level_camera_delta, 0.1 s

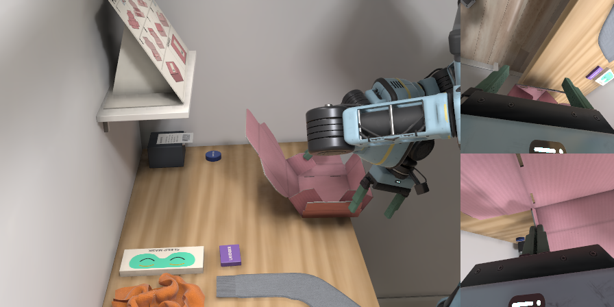R 192 860 1726, -67 74 3, -4 0 -100, 3. L 316 857 1395, -43 90 2, -85 -40 -35, 108. Base. Camera 1716, -2 44 90, 100 5 0

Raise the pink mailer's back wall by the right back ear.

R521526499499499487497 L500500500500500500500 B500500500
